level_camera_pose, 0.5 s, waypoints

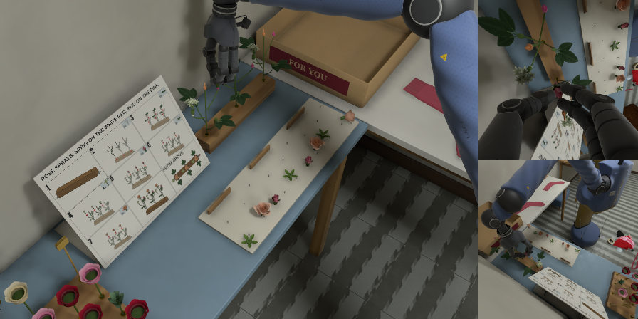R -62 947 1036, -12 97 -21, 52 -12 -84, 5, tips 0 -16 177, 15 13 179, -15 9 177. Base. Camera 1183, 0 78 62, 100 0 0
R485737509488597479552488416005t500500500i500500500m500500500 B500500500

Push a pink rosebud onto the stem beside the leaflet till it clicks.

R483737511487597479552488416000t500502499i500495498
